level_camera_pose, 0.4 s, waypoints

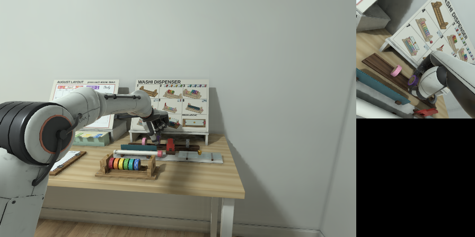R -105 331 892, 22 95 24, 11 -26 96, 21, tips 22 35 177, 22 95 178, 9 61 102, -14 57 90, -30 56 82. Base. Camera 1169, 0 25 97, 100 1 0
R474583473522595524511474596021t500500500i500500500m500500500r500500500l500500500 B500500500

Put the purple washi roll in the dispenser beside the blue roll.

R471574456522595524511473596006t501516496i501486496m500500493r500500494l501501495
